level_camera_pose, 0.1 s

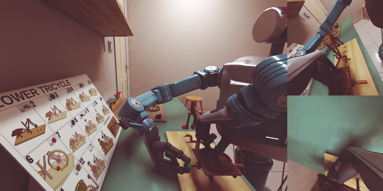R 105 266 293, 81 0 -59, 0 100 0, 8, tips 17 29 124, 16 58 125, 7 45 64. L 177 229 307, -1 100 1, 49 1 -87, 0, tips 15 -37 124, 16 -57 125, 6 -44 74. Base. Camera 1121, 0 25 97, 100 1 0
R526566323581500441500600500008t500500500i500500500m500500500 L544557327499600501549501413000t500500500i500500500m500500500 B500500500

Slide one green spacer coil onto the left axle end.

R529566323581500441501600500000t501507498i501493498m500500499 L544559327500600500549500413001t501499500i499494501m500500499
